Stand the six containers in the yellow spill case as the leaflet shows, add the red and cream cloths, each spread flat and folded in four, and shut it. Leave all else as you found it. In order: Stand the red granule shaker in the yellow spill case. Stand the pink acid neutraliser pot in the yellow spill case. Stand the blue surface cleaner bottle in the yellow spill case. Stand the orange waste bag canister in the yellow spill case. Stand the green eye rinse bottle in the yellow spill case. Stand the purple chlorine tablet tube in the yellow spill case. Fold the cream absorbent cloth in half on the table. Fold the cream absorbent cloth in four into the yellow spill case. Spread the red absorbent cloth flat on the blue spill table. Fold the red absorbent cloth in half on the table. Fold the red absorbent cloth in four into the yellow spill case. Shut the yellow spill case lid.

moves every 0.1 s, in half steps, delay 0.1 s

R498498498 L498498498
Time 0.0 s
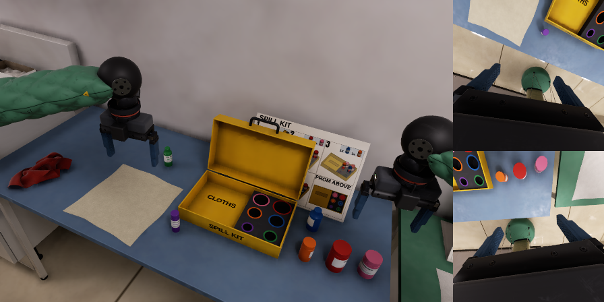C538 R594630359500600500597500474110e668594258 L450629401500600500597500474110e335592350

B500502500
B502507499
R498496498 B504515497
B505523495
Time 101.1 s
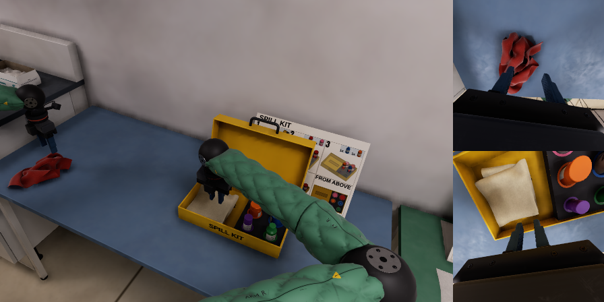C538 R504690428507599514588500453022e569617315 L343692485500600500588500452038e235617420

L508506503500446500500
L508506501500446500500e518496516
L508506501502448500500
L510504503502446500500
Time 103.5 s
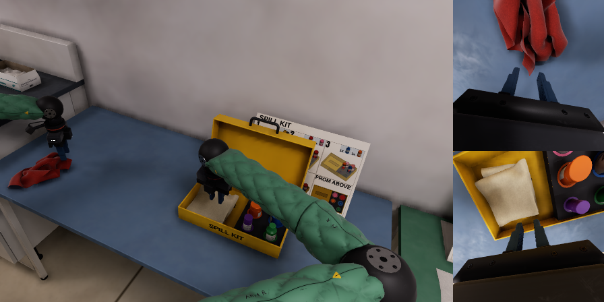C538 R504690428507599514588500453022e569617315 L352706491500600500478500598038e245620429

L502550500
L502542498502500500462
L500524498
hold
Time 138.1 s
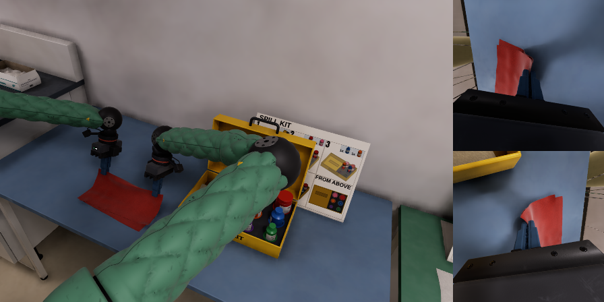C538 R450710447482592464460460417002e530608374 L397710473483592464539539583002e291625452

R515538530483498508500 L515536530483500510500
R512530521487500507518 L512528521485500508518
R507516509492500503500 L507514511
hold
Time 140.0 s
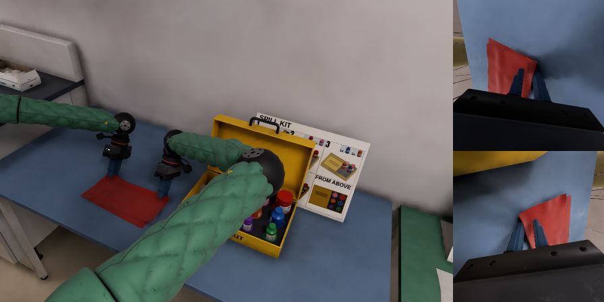C538 R453717453479587456463451421020e526617378 L400717478479587456537549579020e300630454

R499460492526472487500e491452505 L509460513524526485500
R488474466520452488500 L502474502518544488500
R481480457518444488500 L500480498514554487500
R481482456515442490500 L502482498512558487500
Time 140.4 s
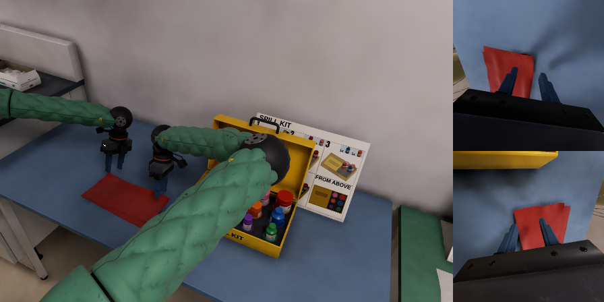C538 R451710449498595470485470406044e526603376 L401710481481595476564530571044e296624453

R479480455515442492500 L504480496510558487500e498490500
R477480455517442494500 L505480495508558485500e496490500
R475480455518442498500e498476496 L503480492506556485500
R475480455518442498500e503478492 L505480493506556485500
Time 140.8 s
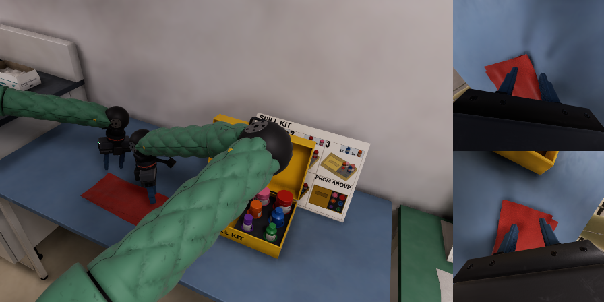C538 R446707440513598485526482405044e526595375 L401707480484598490590518539044e292621452

R473480459518444500500e503480492 L507478493504556482500
R470482460516442502500 L509482491500558482500
R467482468516442504500 L509486491498558484500
R459484475515444506500 L518486486498556484500
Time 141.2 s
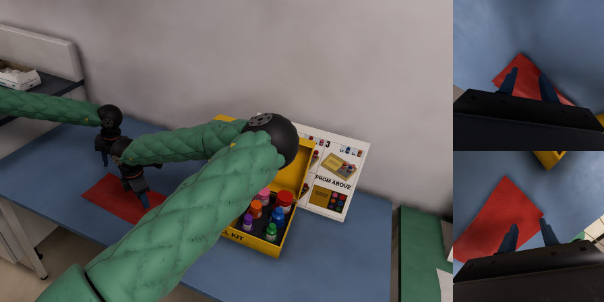C538 R441704433515599501559492419044e528591373 L403704479493600495600507504044e288620451

R440484481511450505500 L539482474497548488500
R419484489508458503500e464500532 L563480461499540494500e553500514
R407486505504466502500e444500548 L582484453498532498500e578498523
R403490519500470502500e431508556 L588488452500528500500
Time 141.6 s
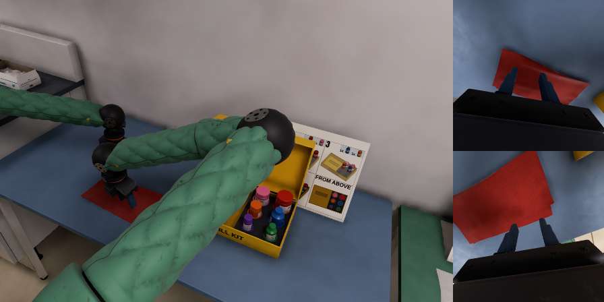C538 R427701430509599513583500444044e525589374 L412701473499600495595500470044e290621452

R419492521500478500500 L575492460500522500500
R442494513500486500500 L554494470500514500500
R469496504 L526494483500506500500
L509494491
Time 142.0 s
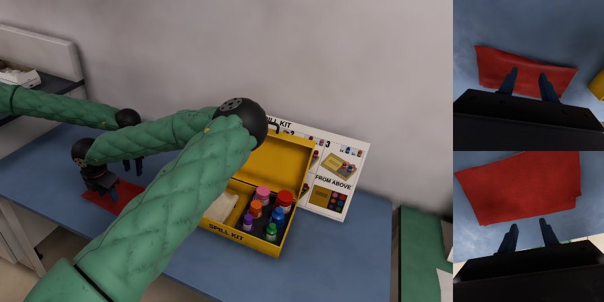C538 R411700434507599514590500456044e513589383 L426700467498600495591500457044e303620455

R500496498502498500500
hold
hold
R525502493500502500471 L477502507500500500471
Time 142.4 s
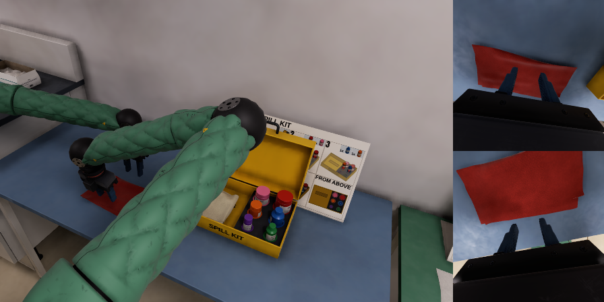C538 R411700434507599515590500457044e512589384 L426700466498600495590500457044e304620455

R552506486 L452506515500500500460
R577510481500500502500 L429510520500500500460
R585514480500500502466e566516453 L423514519502500500472
R590524484494500503500e562522455 L420524517
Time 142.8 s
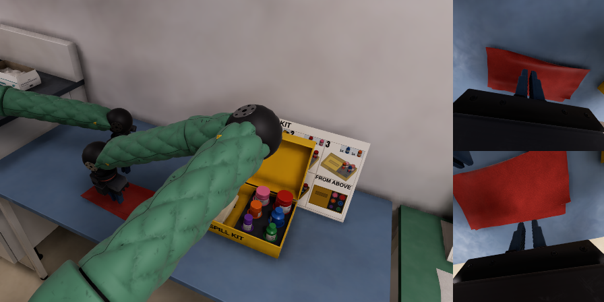C538 R425702431506599514590501457000e524590376 L413703470498600496590500457000e292621452

R588532492487500507500e559532457 L422534513504502498500
R583540500481502508500 L428542510506502497500
R572542504481502508500 L441542505
R550546504487500507500 L457542503504500498500
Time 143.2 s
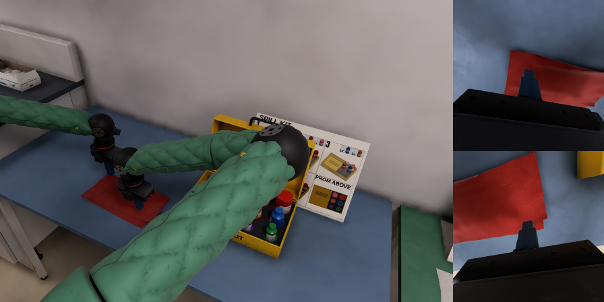C538 R442711431501600503590500456000e535597367 L398711473500600499590500456000e279624448

R526544501494500503500 L476540501
R508538499 L488536497
R502528498 L496526498
R500514498 L500514498e515508506
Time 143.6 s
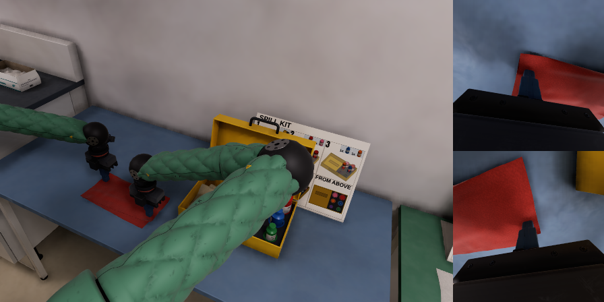C538 R445719432499600499590500456000e536603367 L395719473500600500590500456000e276628447

hold
hold
hold
R493502493 L502502502
R487502490 L503502508
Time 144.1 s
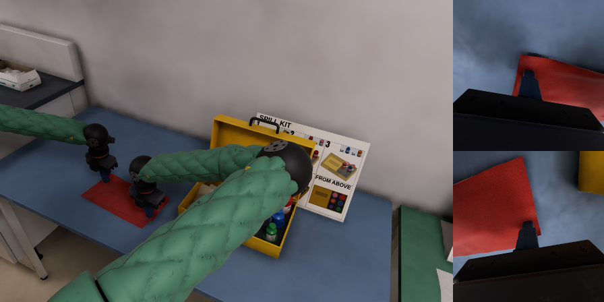C538 R445719432500600500590500456000e536603367 L395719473500600500590500456000e277627447

R483502488e486506515 L503502512
R483502488 L501500512
R481502488 L501500512
R483502488 L501500512
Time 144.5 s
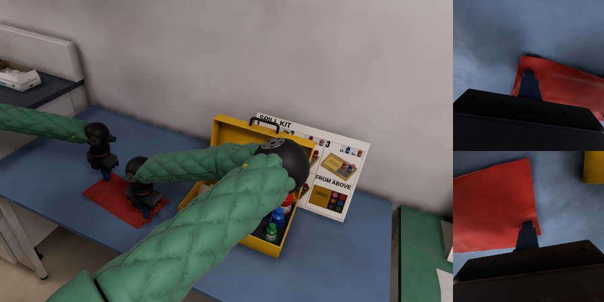C538 R442719430500600500590500456000e534602369 L395719476500600500590500456000e278627447

R489502491
L502500502
hold
R498502496
R498498496 L500496498
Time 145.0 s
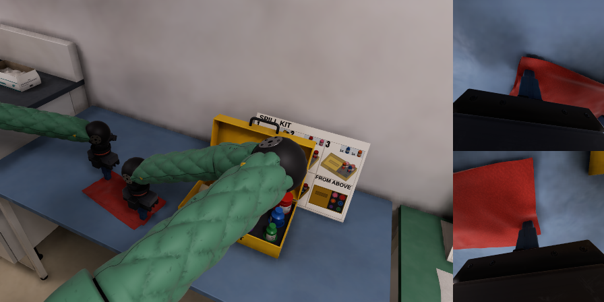C538 R440719429500600500590500456000e534602370 L395719477500600500590500456000e278627447

R496476496 L502478498
R488450497502500500540 L508454497500502500540
R466432500508506497540 L527432493500506500540
R440432499515512492540e454454533 L548430489498510502538
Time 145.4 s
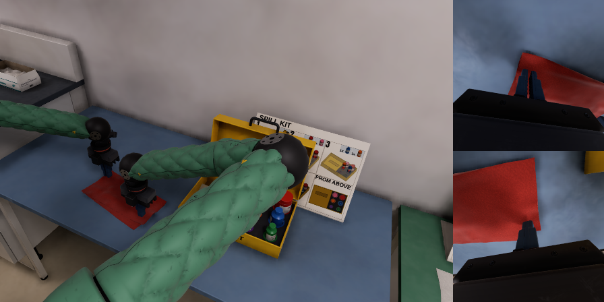C538 R437712429500600502589500454000e533598369 L397712477500600500589500455027e278624448

R417436506517514490540 L568436484494514503500e571478526
R408448515517514490523 L581446479493514505500
R402464527511508493500 L588462470496510504500
R406480533 L589478464
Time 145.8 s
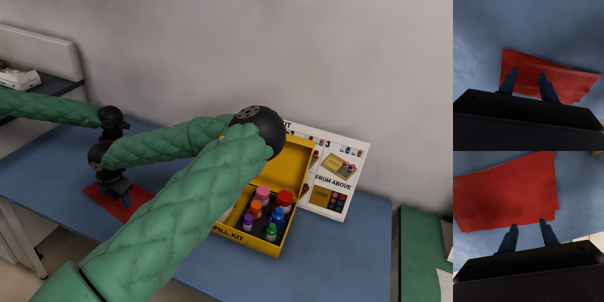C538 R418701433508599513585500447044e517589381 L413701473497600496585500447044e293620453

R424490531 L568490468
R443494524 L552494472
R471496511 L526496483
R490498501502500500500
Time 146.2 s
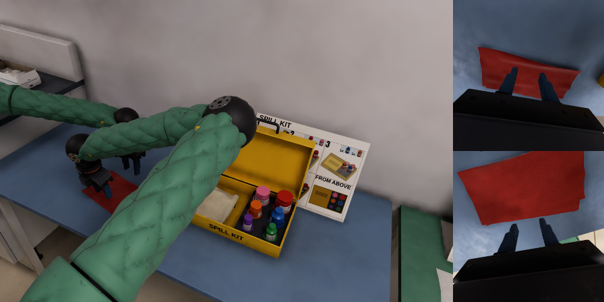C538 R406700438508599512585500447044e506590388 L424700468497600496585500447044e303620455

hold
R502498496
hold
hold
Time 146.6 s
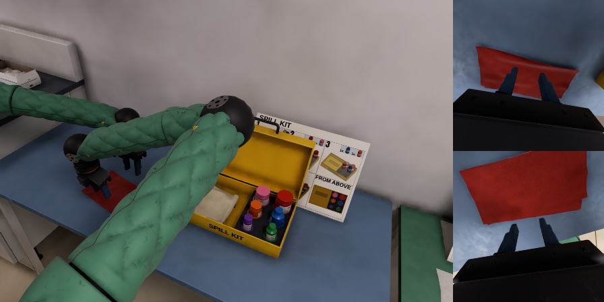C538 R406700438508599513585500447044e507590388 L424700468497600496585500447044e303620455

hold
R502498498
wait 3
R518496486e515502492 L475498503500500500490
R537496472e533500480 L446500510e461500489
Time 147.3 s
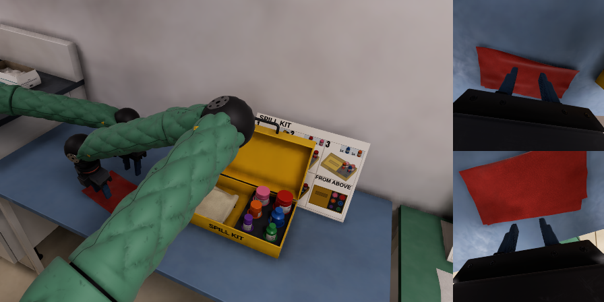C538 R407700437508599513585500447044e508590387 L423700468497600496585500447044e301620455

R555496462e548500469 L420502515
R559498459e552502466 L410504512
R553498464e546504469 L403514501
R535498474e531506479 L407520483502500500500
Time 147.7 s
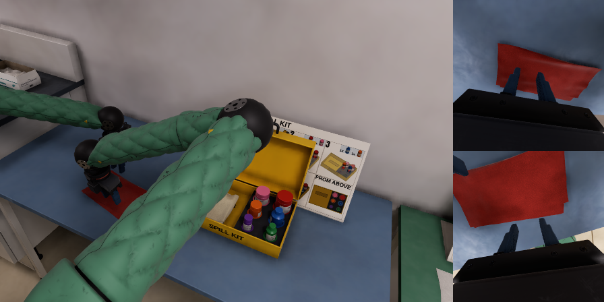C538 R418700430508599513585500447044e518588380 L405702471497600496585500447034e285620450

R518498486 L418528458504500498500
L434530442504502496500
R502498498 L447534439504502496500
L460536447504500498500
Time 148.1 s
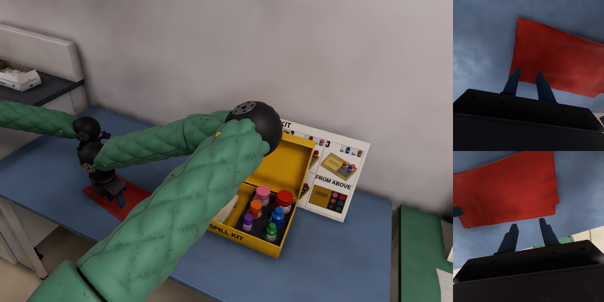C538 R420700428508599513585500447044e520587378 L390709461500600499584500446034e269623444

L474544463
L492544483
L498536496
L500524498
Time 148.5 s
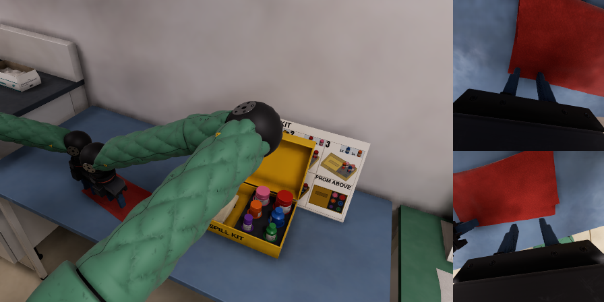C538 R421700429508599513585500447044e520588378 L386718457500600500584500446034e267627442

L500510496
L500502496
hold
hold
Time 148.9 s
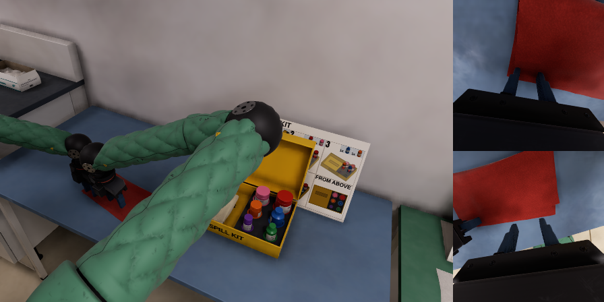C538 R421700429508599513585500447044e520587378 L386719457500600500584500446034e267628442

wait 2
L500502496500502500490
L503502494500502500490e509502505
L505502493500502500490e515498508
L509502491500500500490e515502508
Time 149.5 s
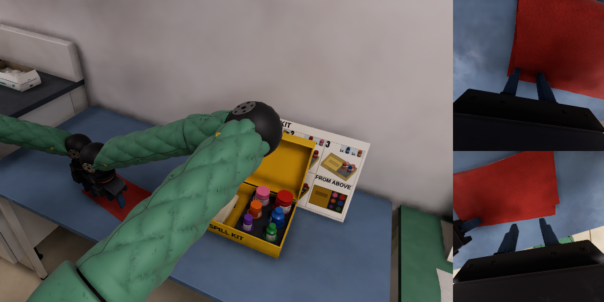C538 R421700429508599513585500447044e520588378 L386719457500600500584500446033e267627442

L509502491500498500490
L509502491500500500500
L509500493500502500493
L511500491500500500493
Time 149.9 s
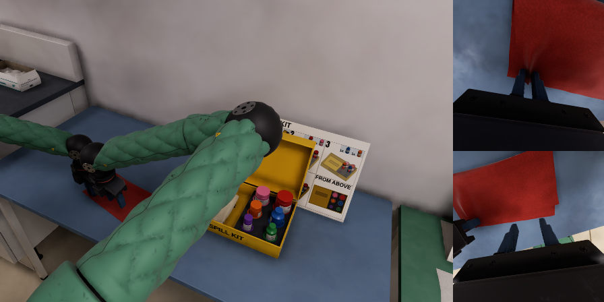C538 R421700429508599513585500447044e520588378 L388719455500600500584500445006e268627443

L511500491500498500495
L509500491500500500500
hold
hold
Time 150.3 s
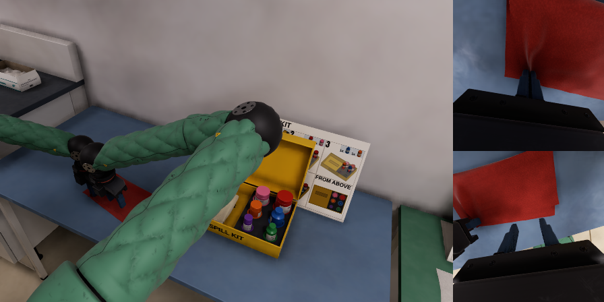C538 R421700429508599513585500447044e520588378 L390719454500600500584501446002e270627444

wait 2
L500490498
L500482502
L497484508
L494490513
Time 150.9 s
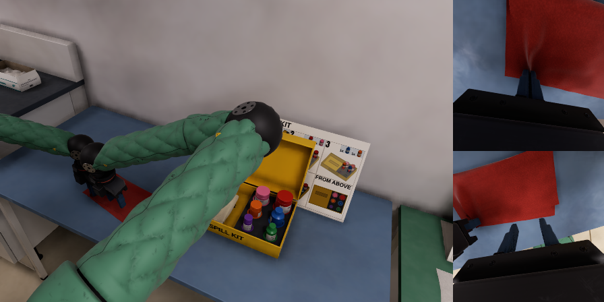C538 R421700429508599513585500447044e520588378 L389718455500600500584500445002e269626443

L494494515
L494496515
L497496508
L500496502
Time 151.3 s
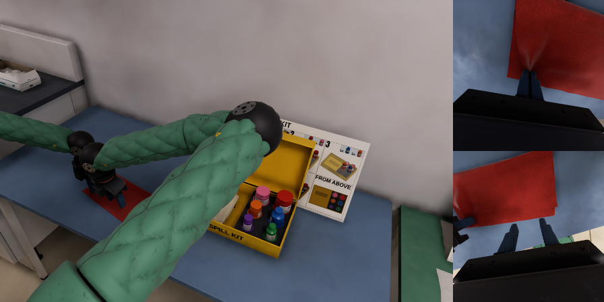C538 R421700429508599513585500447044e520588378 L388717458500600500584500445002e268626443

hold
hold
L498508500
L494516501500498500511
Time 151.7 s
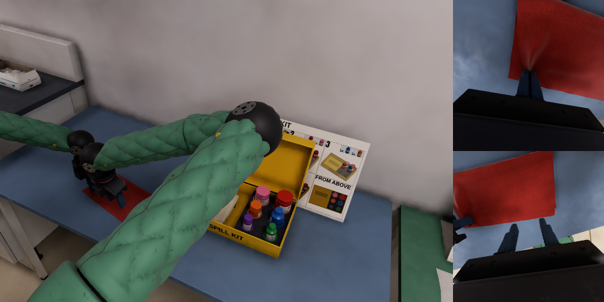C538 R421700429508599513585500447044e520588378 L388718459500600500584500445002e268626443

L489512505
L489502505500500500522
L489500505
L489500505500500500510
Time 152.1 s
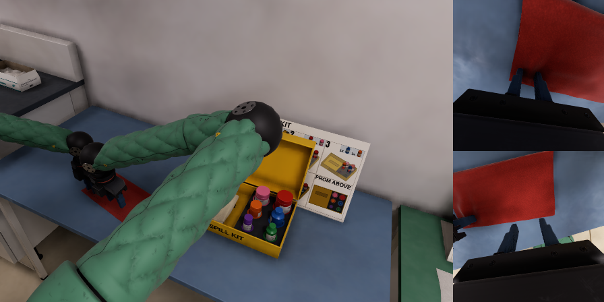C538 R421700428508599513585500447044e520588378 L386719460500600500584500446024e266627442

L489500505
L490496503
L496476504
L502458502
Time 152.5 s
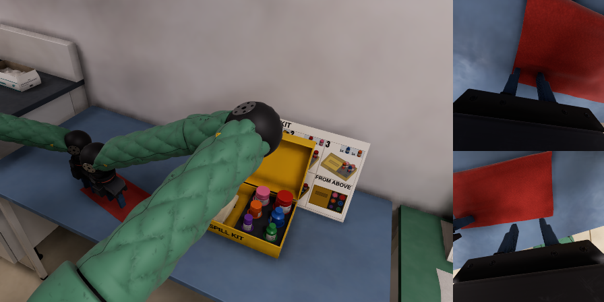C538 R421700429508599513585500447044e520588378 L384718461500600500584500446034e265626441

L504462498
hold
hold
hold
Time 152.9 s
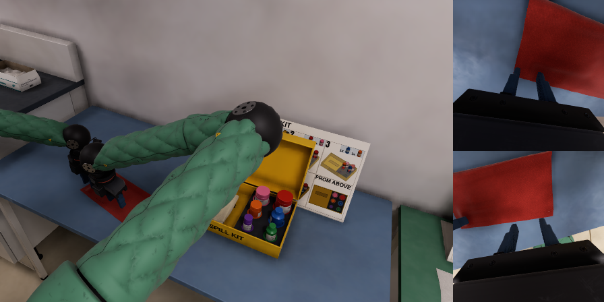C538 R421700428508599513585500447044e520588378 L384714461500600500584500446034e264625441

L529476513500502502510e538490521
L555456529498502502500
L576446539496500504500
R498496500 L580454540496500504500
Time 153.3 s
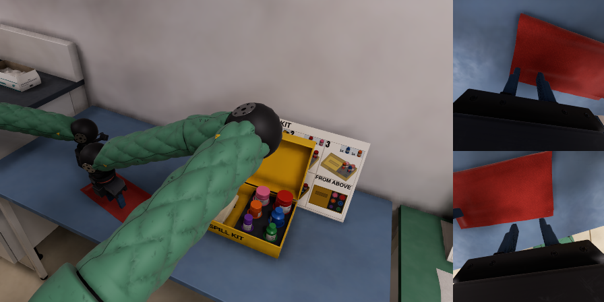C538 R421700429508599513585500447044e520588378 L391708466499600499584500445034e270623444

R479498510e479508522 L589458533
R459498521500502500500e460510536 L592466519498500502500
R446496530e451514541 L595476497498500502500
R448498530500502500500e451520537 L591490478
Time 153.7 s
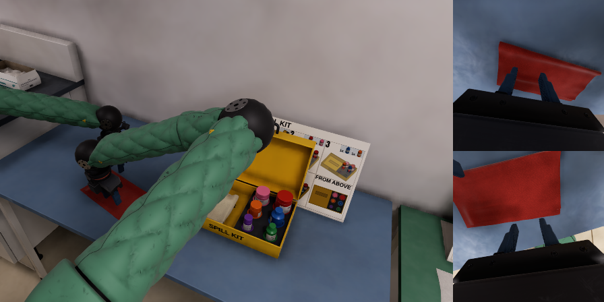C538 R414700433508599513584500446044e513588383 L412701472497600495584500446044e292619452

R450496528e456520533 L579492475
R461496522502502500500e461516528 L553494480
R477496511 L528494485
R492496501
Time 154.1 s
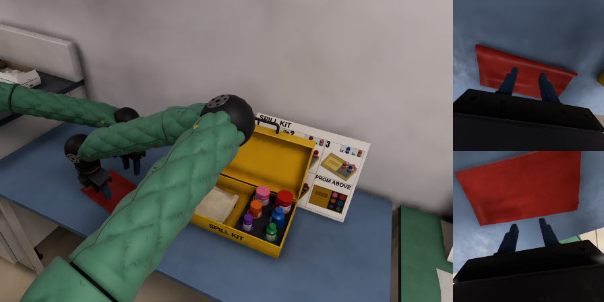C538 R405700438509599513584500445044e505589388 L425700468497600496584500445044e303619455

L502498496
hold
hold
hold
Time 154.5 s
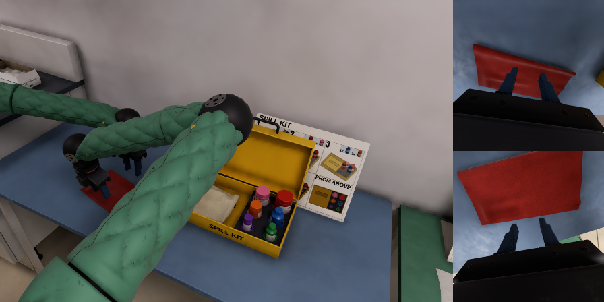C538 R405700438509599513584500445044e506589388 L425700468497600496584500445044e304619455

R498520504500504500500 L495520493500504500500
R497544508500508500500 L491544489500508500500
R495558509500508500500 L491558487500508500500
R497556506500506500500 L495556489500506498500
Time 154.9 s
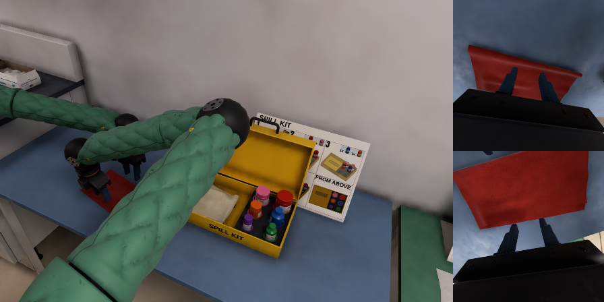C538 R405708440509599512581500442044e503595390 L423708466497600496581500442044e303623455

R500552502 L497554492
R500548498 L498548496502502500500
R500532498 L502532498
R500522496e495522505 L502522498
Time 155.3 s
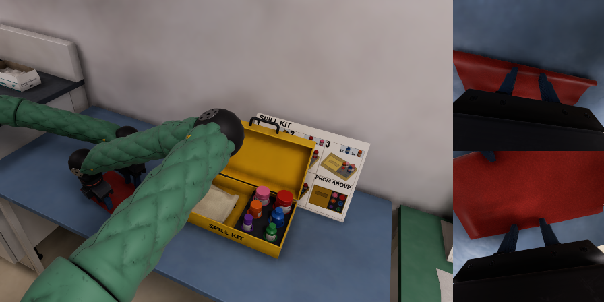C538 R404718440509599512580500441044e502602392 L423719466497600496580500440044e304629455

R500508498e493514505
Re496510504
R500502498 L500502498
hold
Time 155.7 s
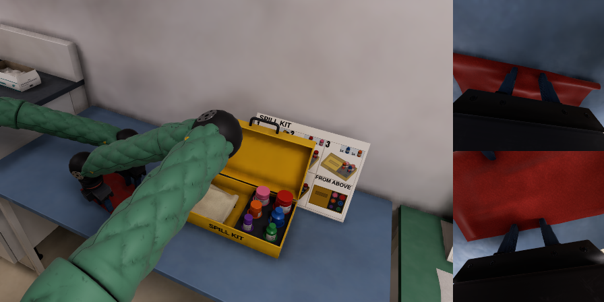C538 R404719440509599512580500441044e501602393 L423719466497600496580500440044e304629455

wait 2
R500502498500500500490 L500502498500500500490
R500502498500500500490 L500502498500500500490
R500502498500500500490 L500502498500500500490
hold
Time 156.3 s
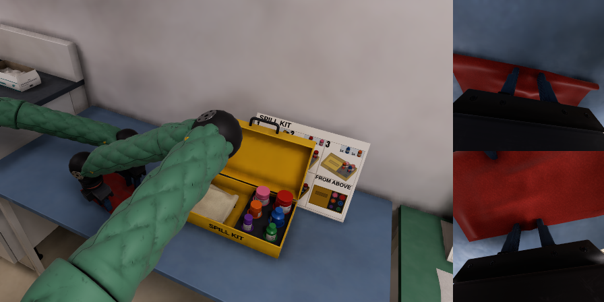C538 R404719440509599512580500441034e501602393 L423719466497600496580500440035e304629455

R502502498500500500494 L500502496500500500493
hold
R502502496500502500492 L500502498500502502490
L500502498500500502492
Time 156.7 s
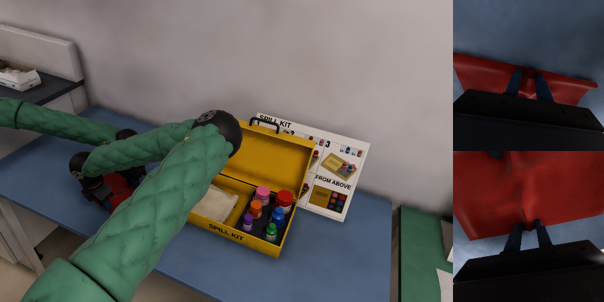C538 R404719440509599512580500440021e501602393 L423719466497600496580500440025e304629455

R502502496500500500492 L500502496500498500490
hold
R500500498500500500493 L500502498500502500492
R500500498500500500493 L500502498500502500492
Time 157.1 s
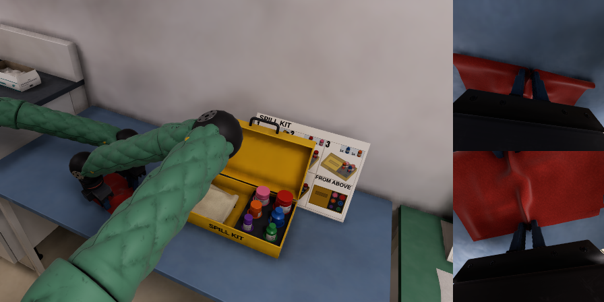C538 R404719440509599512580500440007e501602393 L423719466497600496580500440007e304629455

L500500498
L500500498500498500495
L500500498500500500500
L500500498500500500500
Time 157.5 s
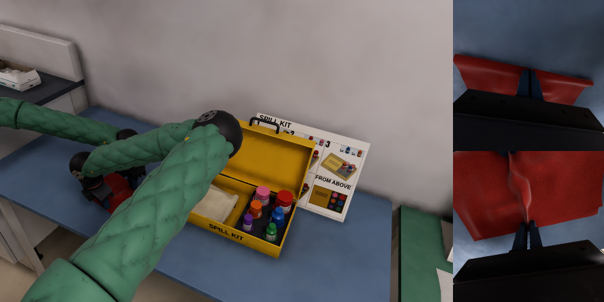C538 R404719440509599512580500440007e501602393 L423719466497600496580500440002e304629455

hold
R500500498500498500500 L502500498500498500500
hold
hold
